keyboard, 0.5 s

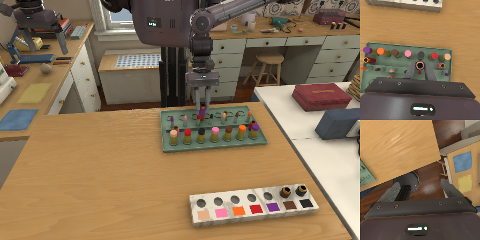R -444 317 719, 0 100 0, -98 0 18, 110. L 88 482 620, 6 88 -47, -99 0 -12, 23. Base. Camera 1500, 1 66 75, 100 -1 0

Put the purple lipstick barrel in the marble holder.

L> d60 f14 s97 x22
